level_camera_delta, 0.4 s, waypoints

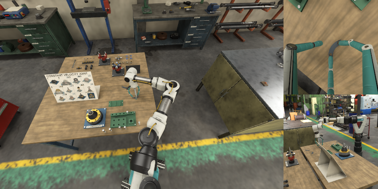R -68 949 607, 6 98 -20, -28 21 94, 54, tips 0 -34 199, 29 17 200, -29 17 199. Base. Head -76 56. Camera 987, 0 83 55, 100 0 0

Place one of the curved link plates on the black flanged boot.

R506522498500502501501t500500500i500500500m500500500 B500500500
